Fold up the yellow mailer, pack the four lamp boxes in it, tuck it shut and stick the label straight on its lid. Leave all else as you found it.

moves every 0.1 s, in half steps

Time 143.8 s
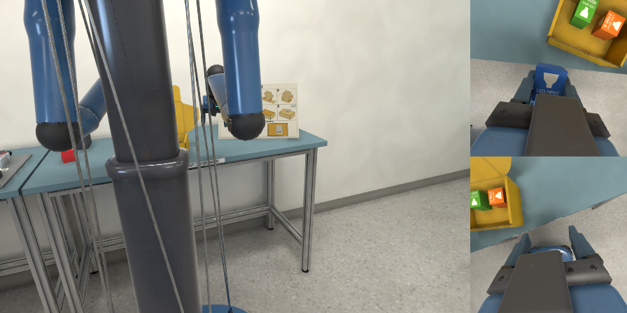C520 R475566539487586549599506516078e507540439 L393568518491594534596499527053e391539424

B489527503
B490525503
B491523502
B491522502
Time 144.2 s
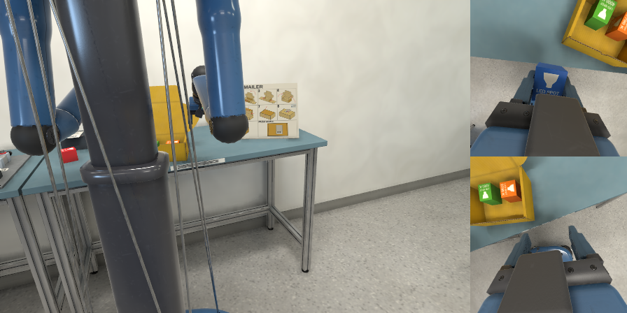C520 R464566534486586548598506516078e495540434 L382568513491594534596499528053e380539419

B492520502
B493518502
B494516501
B494514501
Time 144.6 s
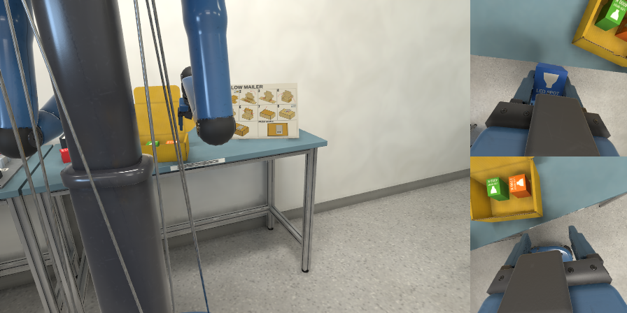C520 R455566531486586548598506517078e487540430 L374568509491594534596499528053e372539414

B495512501
B496510501
B497508501
B497507501
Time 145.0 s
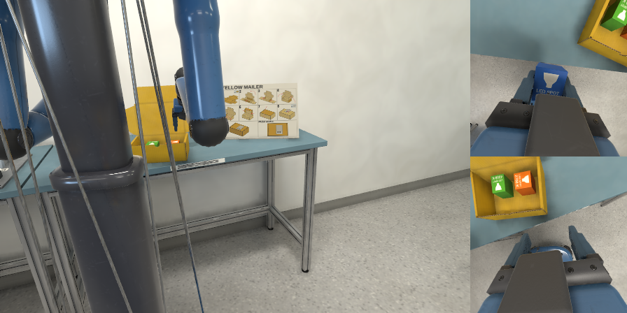C520 R451566529486586548598506517078e483540428 L370568507490594534596499529053e367539412

B498505501
hold
hold
hold
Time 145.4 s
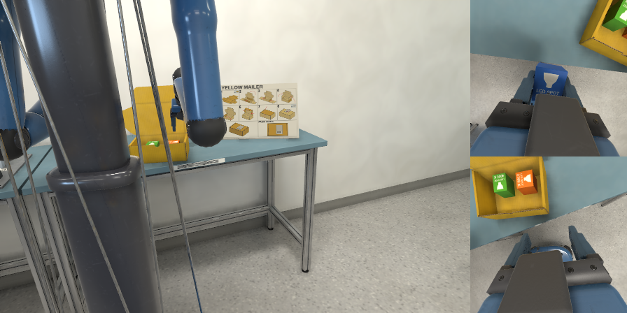C520 R450566528486586548598506517078e482540428 L369568506490594533596499529053e366539411

L515502520500502500500
L528506539497504500500
L540510562496508499500
L553512582496510499500
